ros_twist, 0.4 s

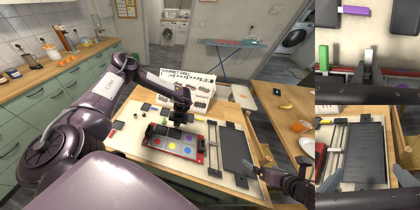R 493 -236 145, 58 27 -77, 42 -91 0, 110. L 519 185 53, 12 4 -99, 33 -94 0, 15. Base. Head 37 46. Camera 120 47 665, 55 42 -72, 60 -80 0

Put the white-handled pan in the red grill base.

right_twist: {linear: {x: 0.001, y: 0.000, z: 0.000}, angular: {x: 0.00, y: 0.00, z: 0.00}}
right_gripper: {position: 0.110}
left_twist: {linear: {x: 0.003, y: 0.000, z: -0.010}, angular: {x: -0.03, y: 0.09, z: 0.00}}
left_gripper: {position: 0.000}
cmd_vel: {linear: {x: 0.000, y: 0.000}, angular: {z: 0.000}}
head: {pan: 0.00, tilt: 0.00}
